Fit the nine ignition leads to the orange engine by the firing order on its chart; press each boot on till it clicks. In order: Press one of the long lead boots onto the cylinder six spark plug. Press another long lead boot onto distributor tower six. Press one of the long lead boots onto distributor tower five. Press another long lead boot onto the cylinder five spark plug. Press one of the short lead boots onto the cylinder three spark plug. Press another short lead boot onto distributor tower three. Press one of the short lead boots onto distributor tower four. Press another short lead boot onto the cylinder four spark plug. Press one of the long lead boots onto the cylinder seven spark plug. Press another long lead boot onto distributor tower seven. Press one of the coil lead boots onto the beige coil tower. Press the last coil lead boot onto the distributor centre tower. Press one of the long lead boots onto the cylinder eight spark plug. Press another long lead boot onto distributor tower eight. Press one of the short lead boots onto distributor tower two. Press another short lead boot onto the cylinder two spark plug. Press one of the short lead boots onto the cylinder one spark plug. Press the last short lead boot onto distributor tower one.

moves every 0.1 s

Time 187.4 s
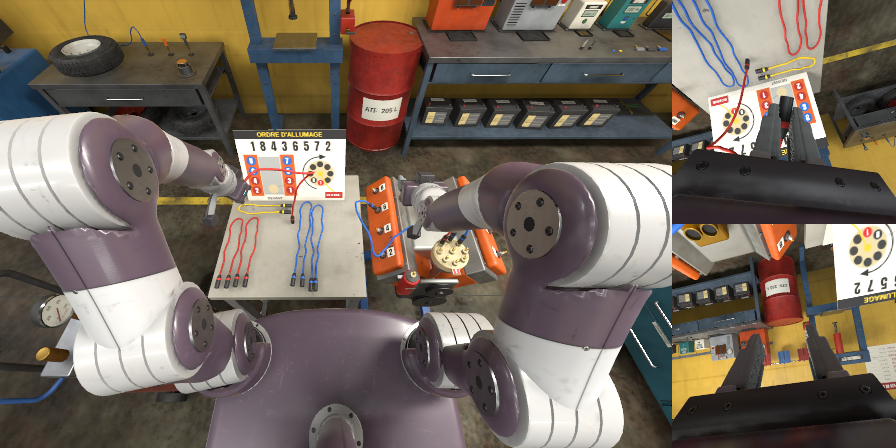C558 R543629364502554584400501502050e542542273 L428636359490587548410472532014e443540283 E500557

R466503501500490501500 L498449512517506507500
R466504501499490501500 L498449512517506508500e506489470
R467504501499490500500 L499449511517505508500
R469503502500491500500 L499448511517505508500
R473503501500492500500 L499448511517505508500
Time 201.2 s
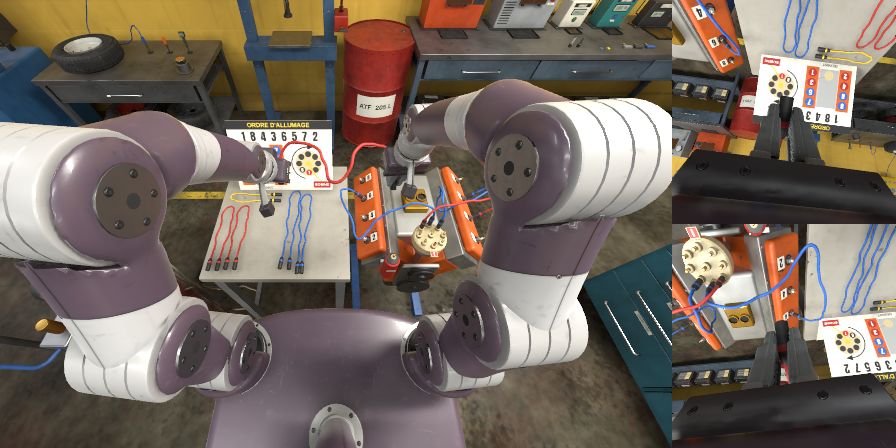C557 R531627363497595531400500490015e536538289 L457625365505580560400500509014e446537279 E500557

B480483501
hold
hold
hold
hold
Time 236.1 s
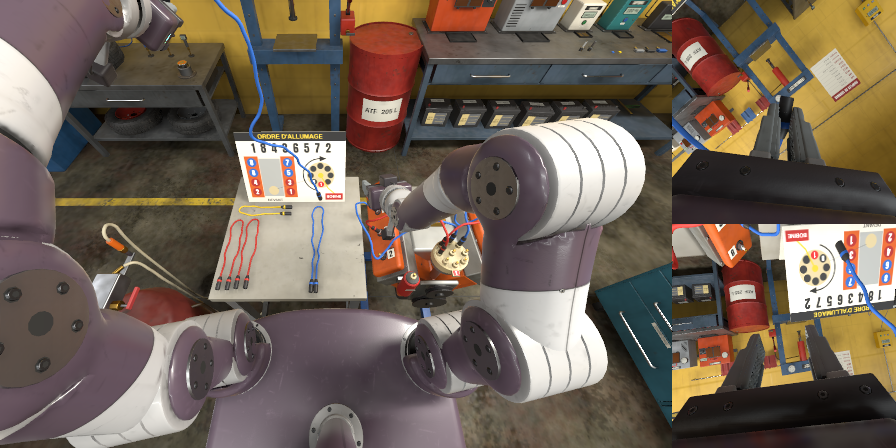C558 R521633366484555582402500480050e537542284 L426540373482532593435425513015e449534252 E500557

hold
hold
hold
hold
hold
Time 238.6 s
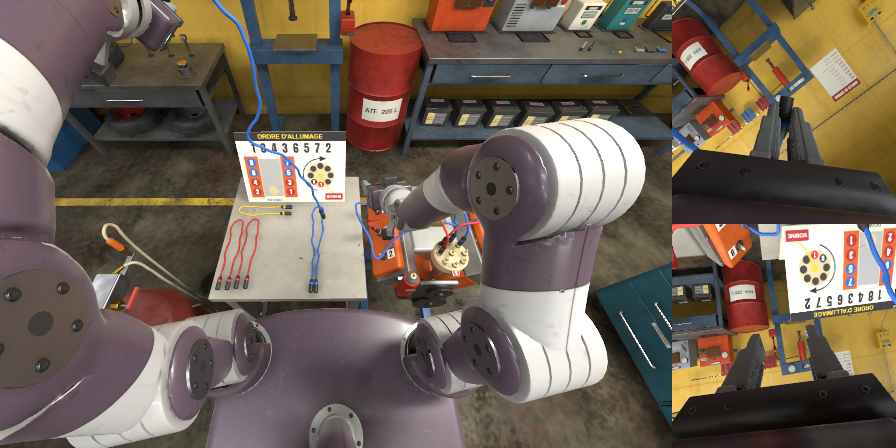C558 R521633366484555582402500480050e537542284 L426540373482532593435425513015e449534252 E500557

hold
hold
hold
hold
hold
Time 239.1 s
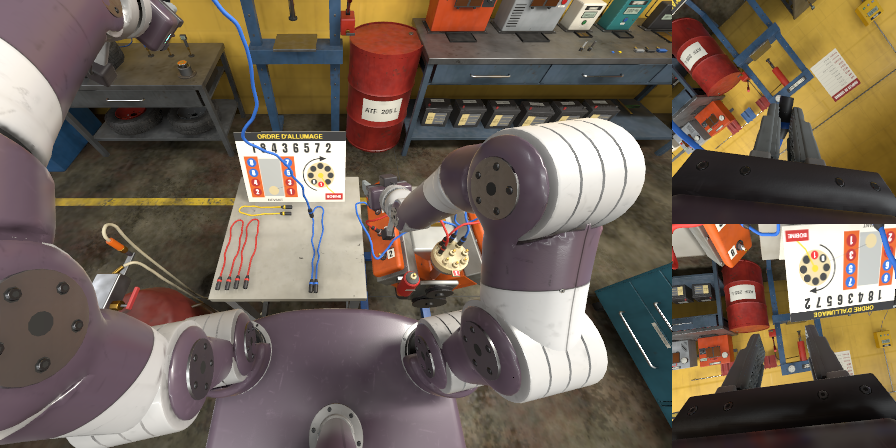C558 R521633366484555582402500480050e537542284 L426540373482532593435425513015e449534252 E500557

hold
hold
hold
hold
hold
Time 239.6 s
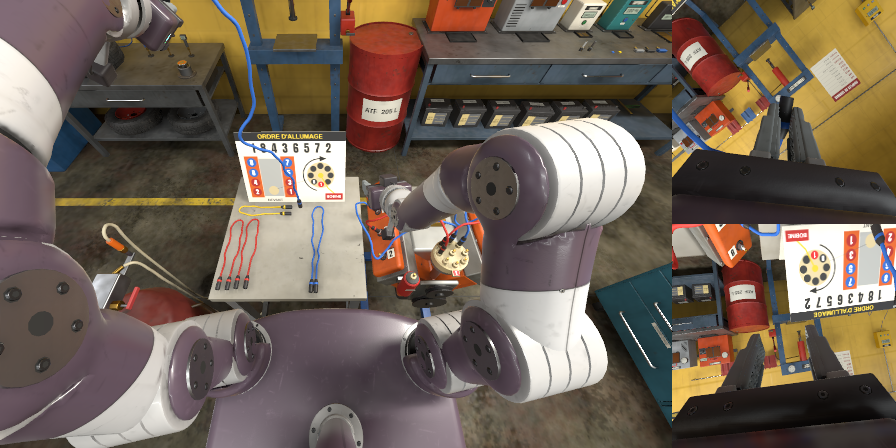C558 R521633366484555582402500480050e537542284 L426540373482532593435425513015e449534252 E500557

hold
hold
hold
hold
hold
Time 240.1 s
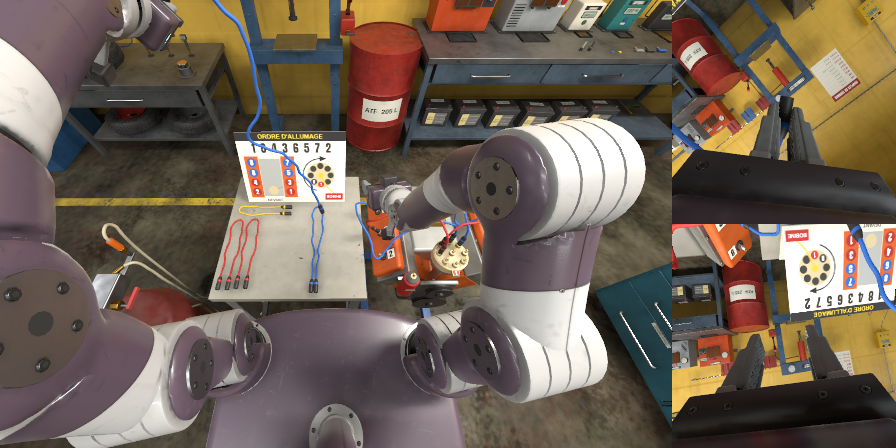C558 R521633366484555582402500480050e537542284 L426540373482532593435425513015e449534252 E500557

hold
hold
hold
hold
hold
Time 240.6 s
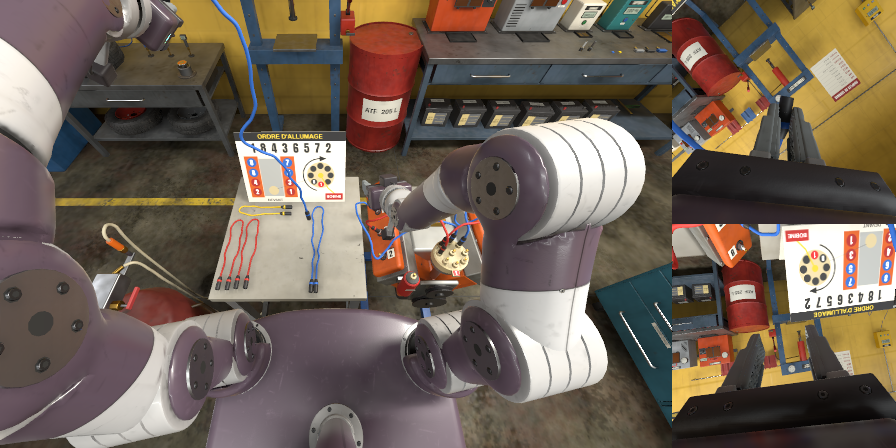C558 R521633366484554582402500480050e537542284 L426540373482532593435425513015e449534252 E500557

hold
hold
hold
hold
hold
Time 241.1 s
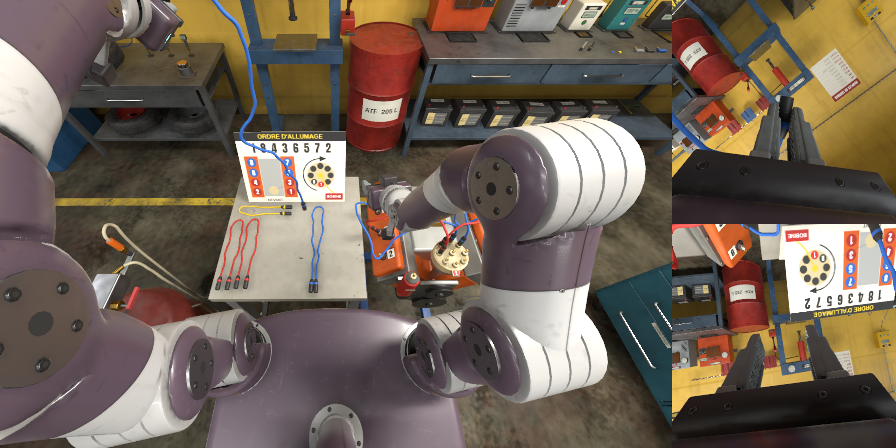C558 R521633366484555582402500480050e537542284 L426540373482532593435425513015e449534252 E500557

hold
hold
hold
hold
hold
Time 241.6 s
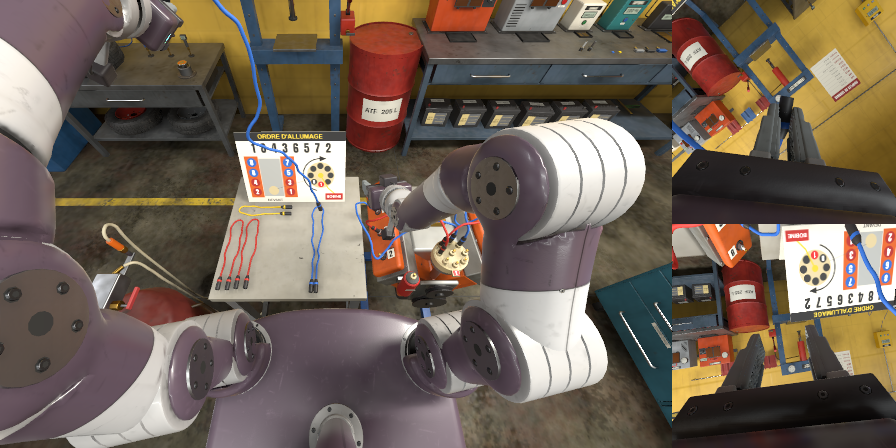C558 R521633366484555582402500480050e537542284 L426540373482532593435425513015e449534252 E500557

hold
hold
hold
hold
hold
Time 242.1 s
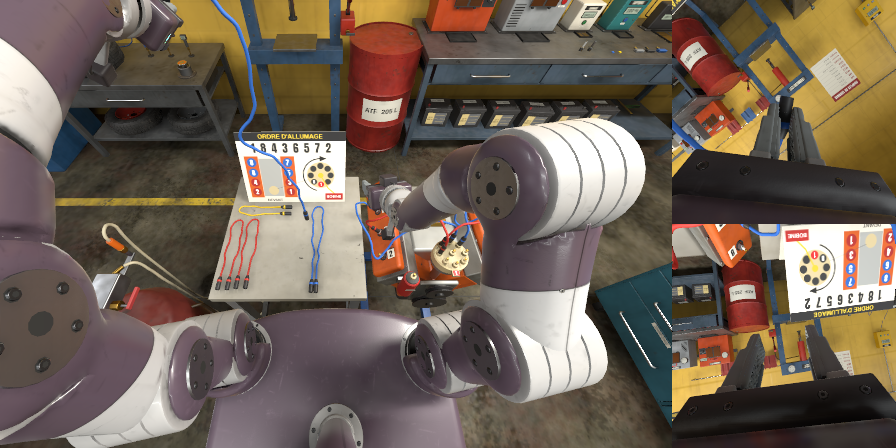C558 R521633366484555582402500480050e537542284 L426540373482532593435425513015e449534252 E500557

hold
hold
hold
hold
hold
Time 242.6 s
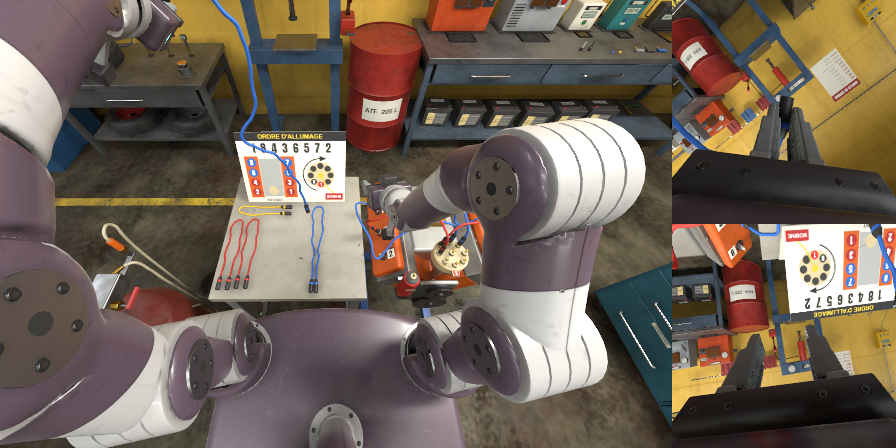C558 R521633366484555582402500480050e537542284 L426540373482532593435425513015e449534252 E500557

hold
hold
hold
hold
hold
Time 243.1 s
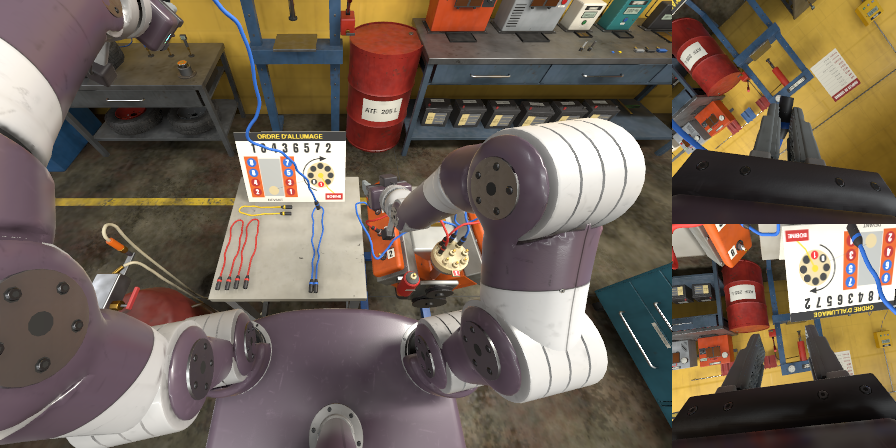C558 R521633366484555582402500480050e537542284 L426540373482532593435425513015e449534252 E500557

hold
hold
hold
hold
hold
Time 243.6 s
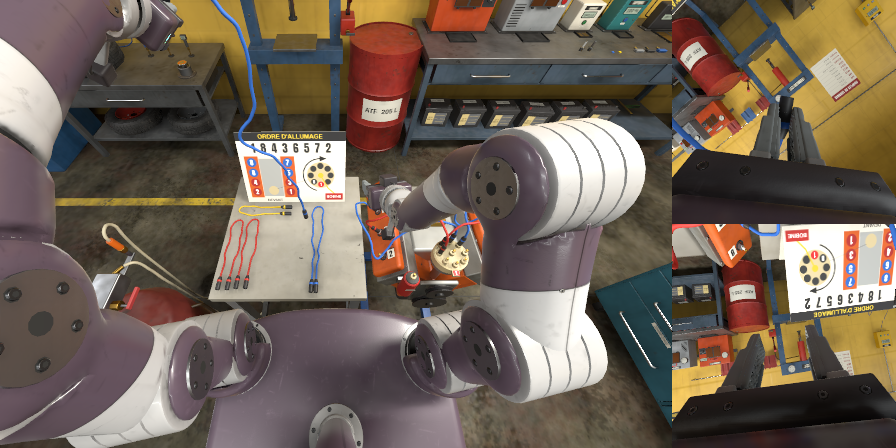C558 R521633366484554582402500480050e537542284 L426540373482532593435425513015e449534252 E500557

hold
hold
hold
hold
hold
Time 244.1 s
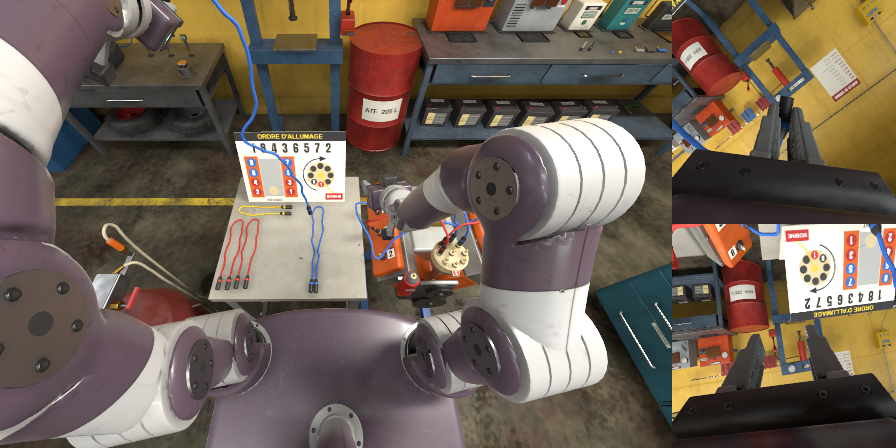C558 R521633366484555582402500480050e537542284 L426540373482532593435425513015e449534252 E500557

hold
hold
hold
hold
hold
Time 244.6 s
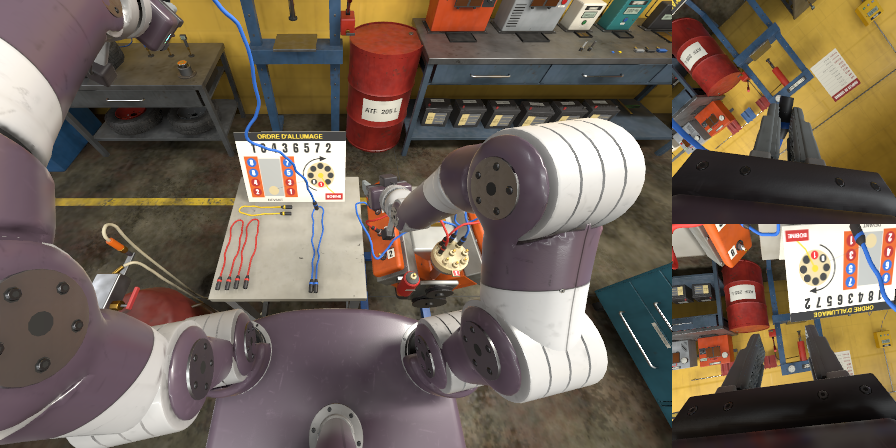C558 R521633366484555582402500480050e537542284 L426540373482532593435425513015e449534252 E500557

hold
hold
hold
hold
hold
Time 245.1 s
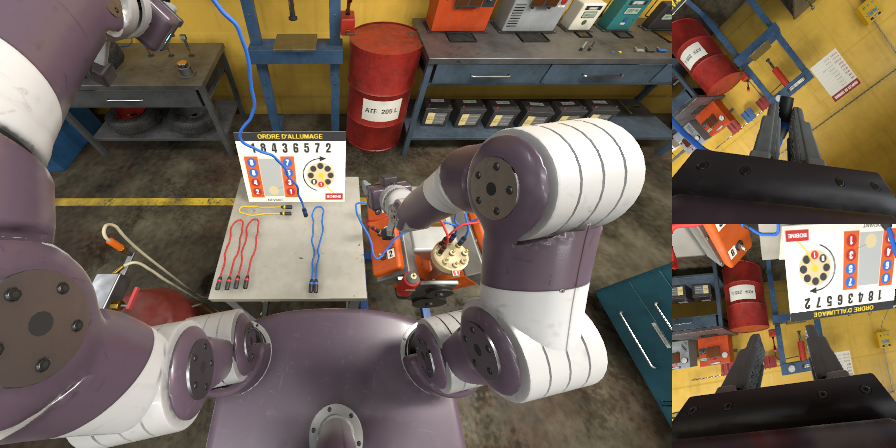C558 R521633366484555582402500480050e537542284 L426540373482532593435425513015e449534252 E500557

hold
hold
hold
hold
hold
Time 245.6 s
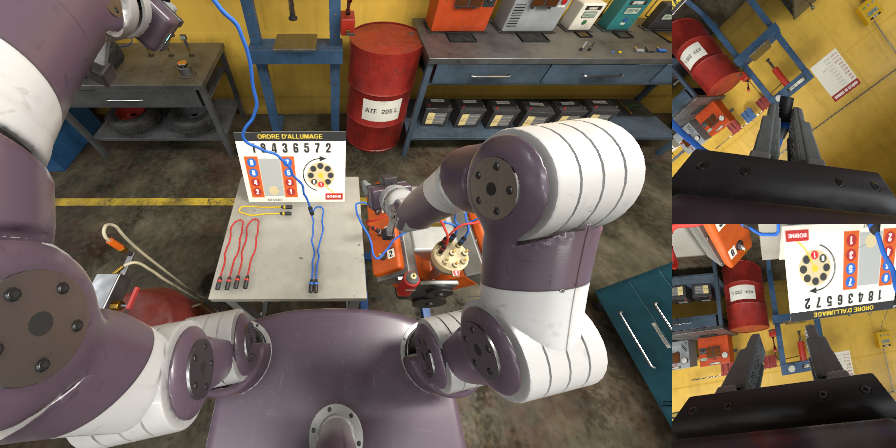C558 R521633366484555582402500480050e537542284 L426540373482532593435425513015e449534252 E500557

hold
hold
hold
hold
hold
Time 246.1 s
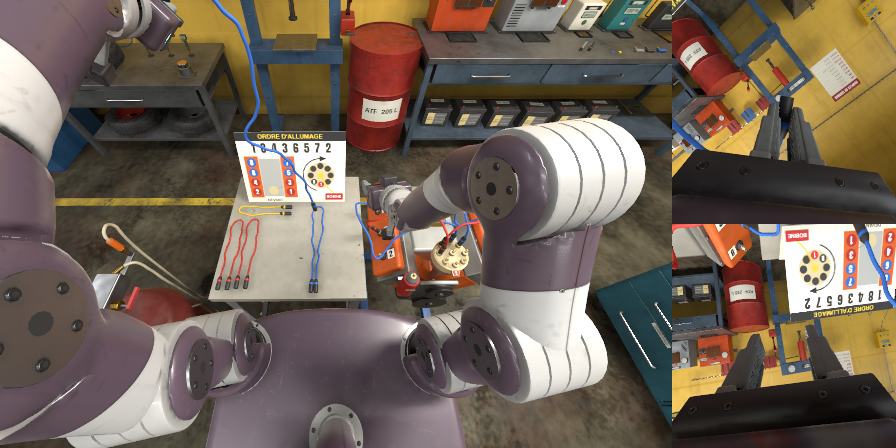C558 R521633366484554582402500480050e537542284 L426540373482532593435425513015e449534252 E500557

hold
hold
hold
hold
hold
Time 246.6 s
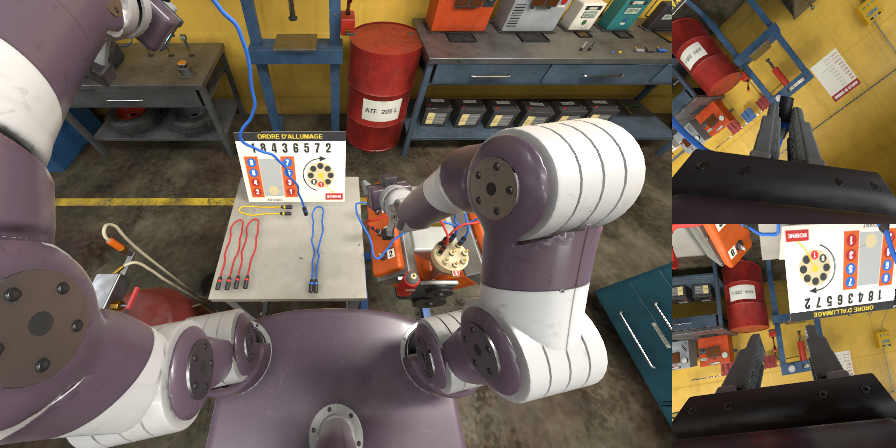C558 R521633366484554582402500480050e537542284 L426540373482532593435425513015e449534252 E500557

hold
hold
hold
hold
hold
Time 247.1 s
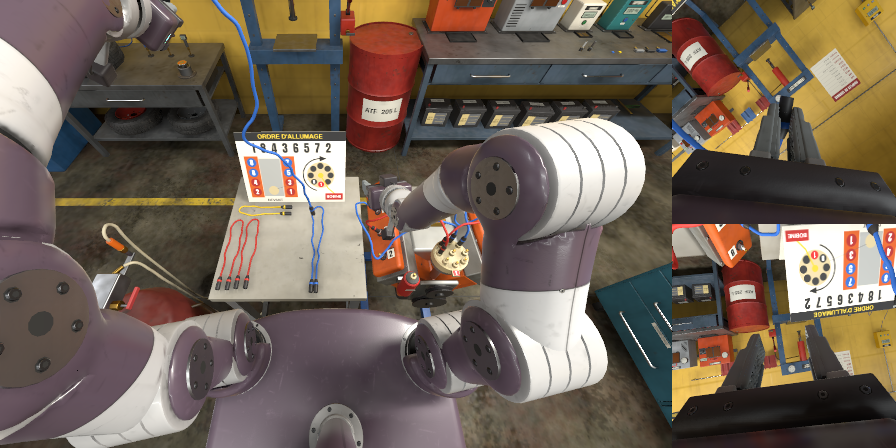C558 R521633366484555582402500480050e537542284 L426540373482532593435425513015e449534252 E500557

hold
hold
hold
hold
hold
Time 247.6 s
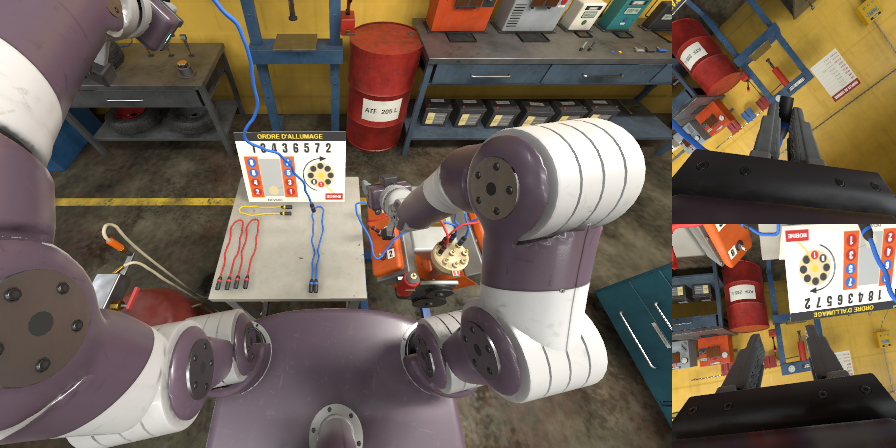C558 R521633366484555582402500480050e537542284 L426540373482532593435425513015e449534252 E500557

hold
hold
hold
hold
hold
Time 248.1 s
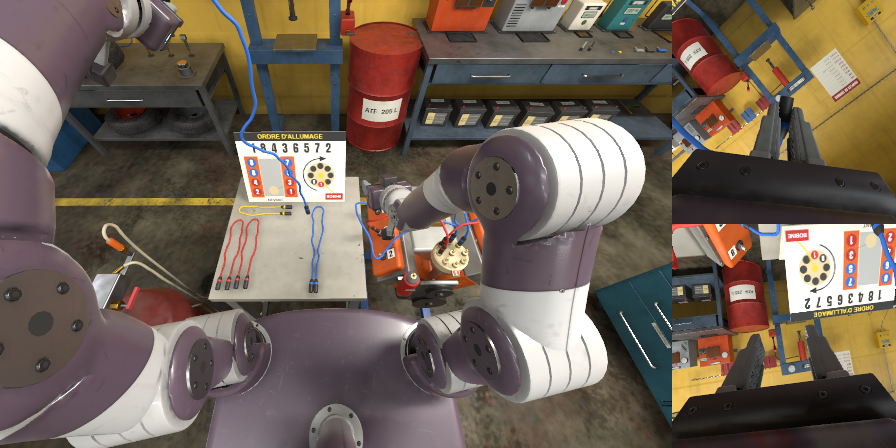C558 R521633366484555582402500480050e537542284 L426540373482532593435425513015e449534252 E500557

hold
hold
hold
hold
hold
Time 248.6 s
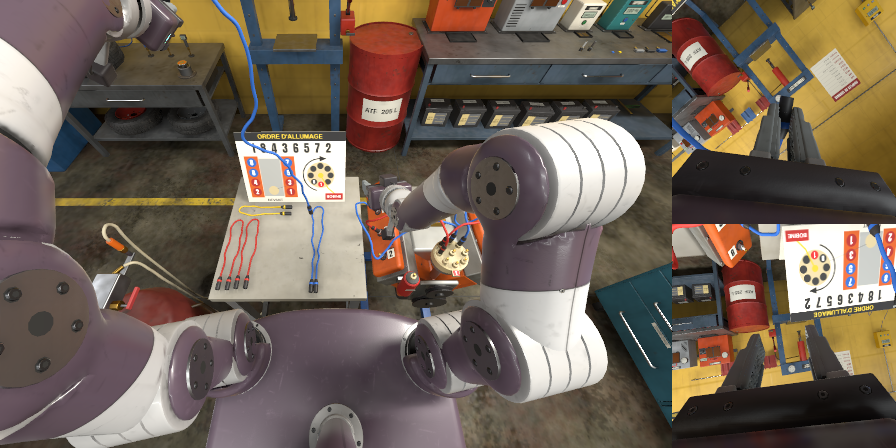C558 R521633366484554582402500480050e537542284 L426540373482532593435425513015e449534252 E500557

hold
hold
hold
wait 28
R489508500498497499500
R477519502497494498500
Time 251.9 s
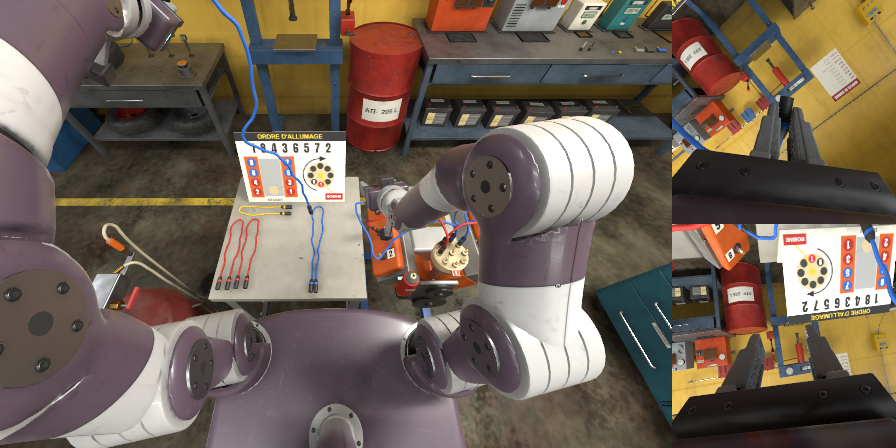C558 R518636366482556581403501478050e536542286 L426540373482532593435425513015e449534252 E500557

R466528503496492497500
R460532504495491496500
R458535503495491496500
R457535503496491496500
R458535503496490496500
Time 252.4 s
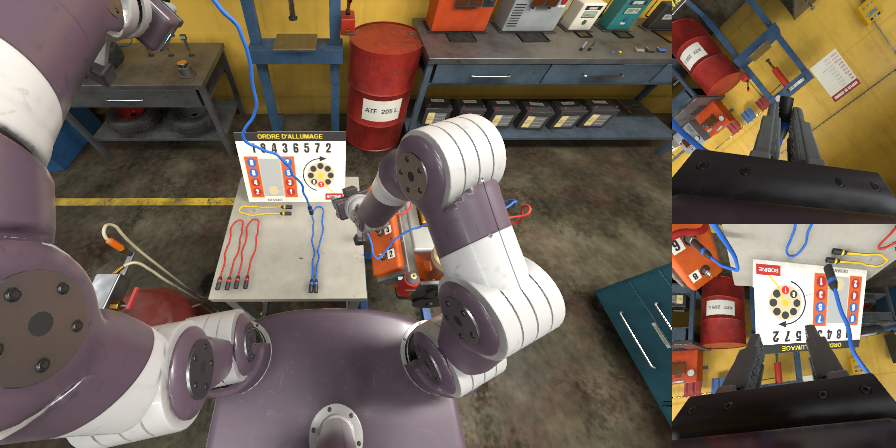C558 R497653369475564573407506463050e525552299 L426540373482532593435425513015e449534252 E500557

R458535502495490496500
R459535502495491495500
R460533502496492495500
R467527502497494496500
R476519501498495498500
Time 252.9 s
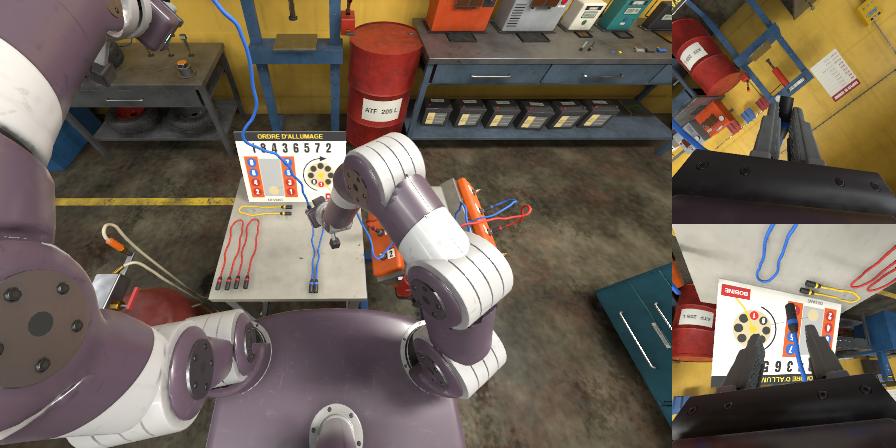C558 R477670371472571564414510451050e511566308 L426540373482532593435425513015e449534252 E500557

R488510499499497499500
hold
hold
hold
hold
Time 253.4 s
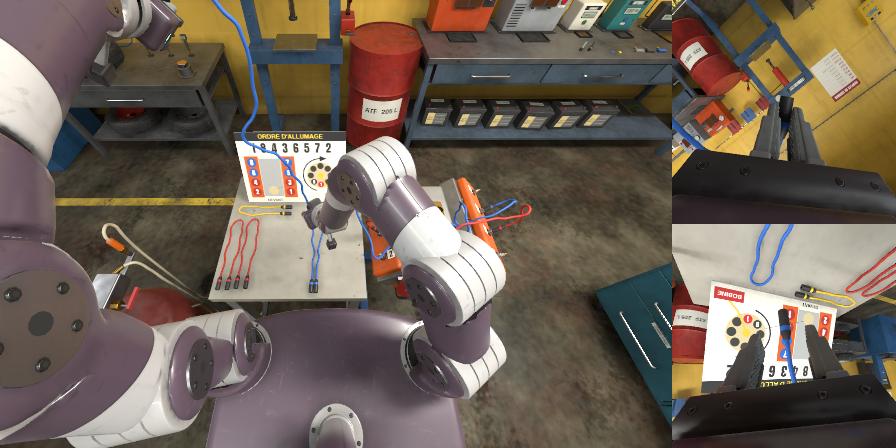C558 R475672371471572563415510449050e508568310 L426540373482532593435425513015e449534252 E500557

R500499500
hold
hold
hold
hold
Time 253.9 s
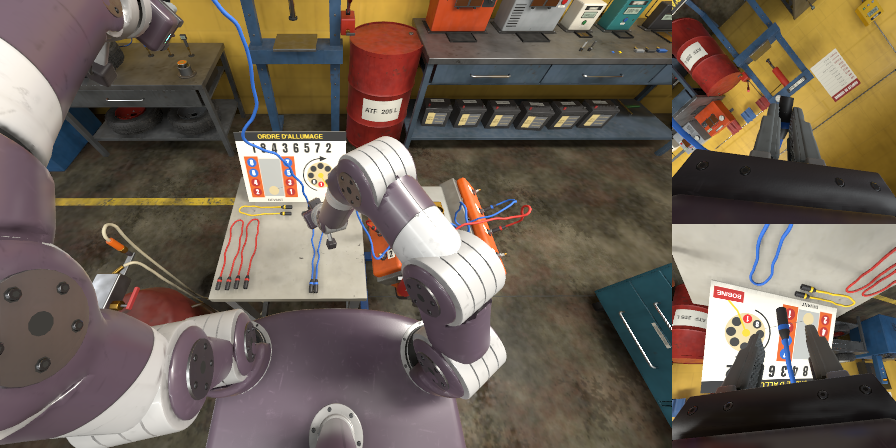C558 R475672371471572563415510449050e508568310 L426540373482532593435425513015e449534252 E500557

hold
hold
R498507506
R495514513501500500500
R494517515
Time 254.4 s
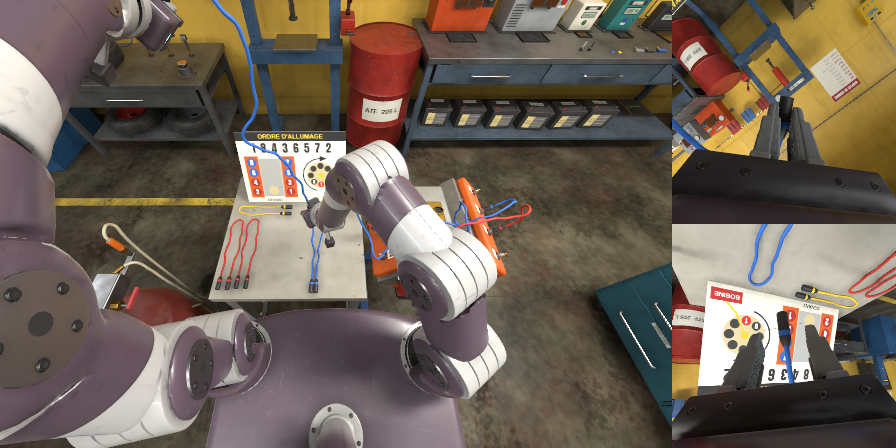C558 R473676375471572564415511449050e507571312 L426540373482532593435425513015e449534252 E500557

R495515514501499500500
R496513511
R497509508
R499505504
R500501501
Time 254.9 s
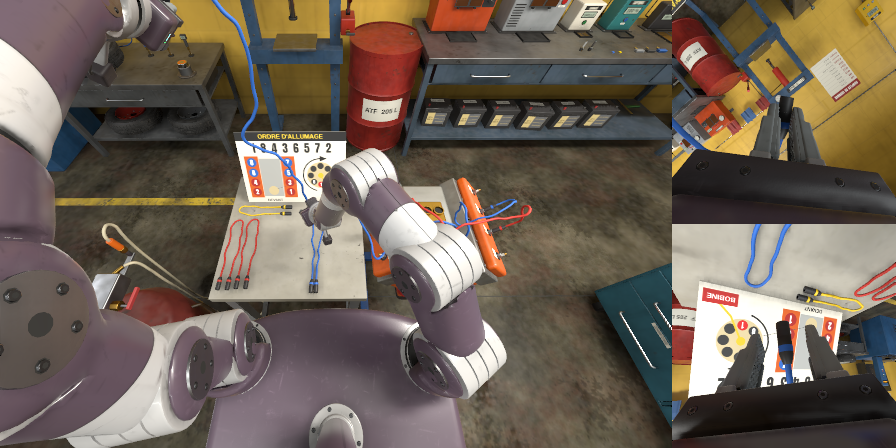C558 R471682379471571564415511448050e505579316 L426540373482532593435425513015e449534252 E500557

hold
hold
R501499499500500500460
R501499499500500500460
R501499498500500500465
hold
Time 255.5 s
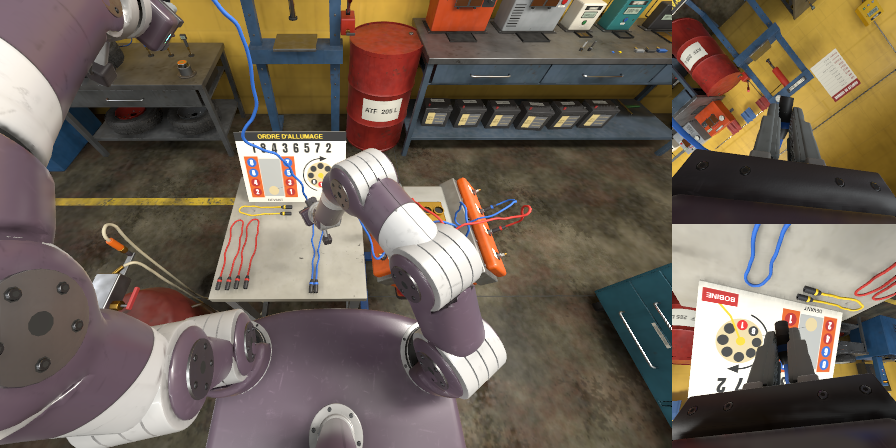C558 R471682380471571564415511448015e505579316 L426540373482532593435425513015e449534252 E500557

hold
hold
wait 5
Re498499503 Le500500501
hold
Re496497506 Le500501500
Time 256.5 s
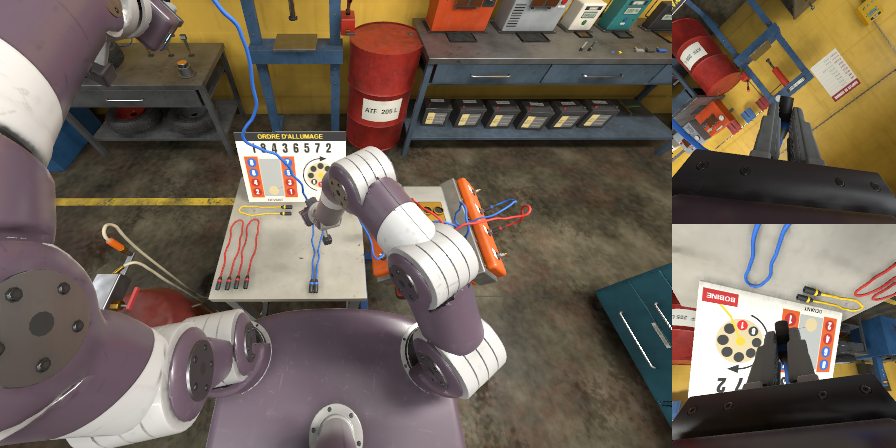C558 R471682380471571564415511448015e505578317 L426540373482532593435425513015e449534252 E500557

R501498499 L502500498500500499500
R503488498498500500500 L505509497499500496500
R505472497494500500500 L510522496497500493500
R507458496490499499500 L515534495494499489500
R507450495488499498500 L518543495492499486500
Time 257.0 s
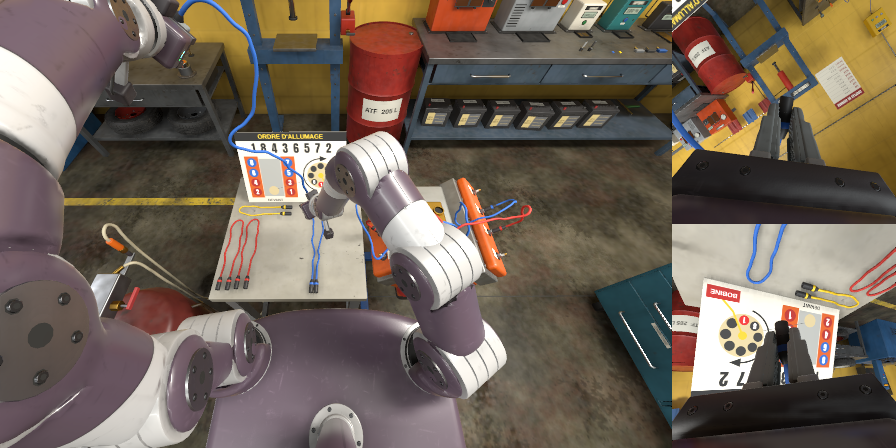C558 R473672379471576558415507447015e509568315 L429549372485538591428433516015e449534251 E500557

R507457496490500498500 L516538496493499488500
R504469497493500499500 L512526497495499492500
R504477498495500499500 L509519497496499494500
R505479499496501498500 L507518497497499495500
R505479498496501497500 L508517497497500495500
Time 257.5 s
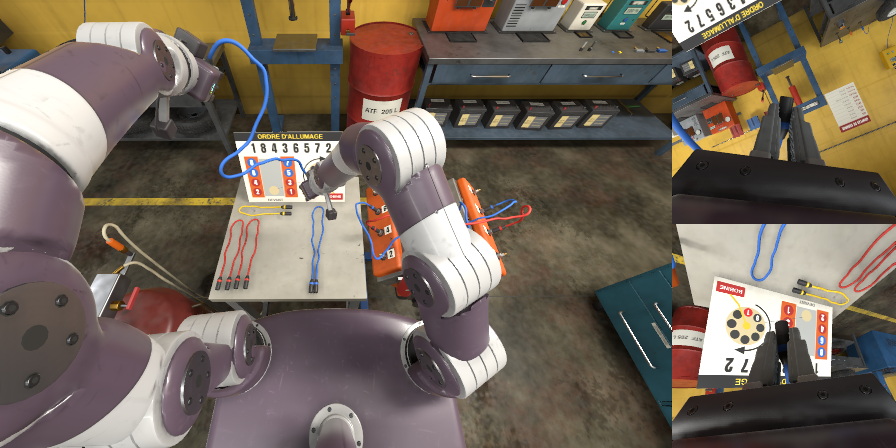C558 R475655377472584547416503446015e514556309 L434564371489548587418447519015e449534251 E500557

R508474496495502496500e502495495 L510522496496499493500e499493504
R514462494492503496500 L514534495494498490500
R524454491490505496500 L518545495492497488500
R534456489488507495500 L520549494490497487500
R543465487488509495500 L521548494490496487500
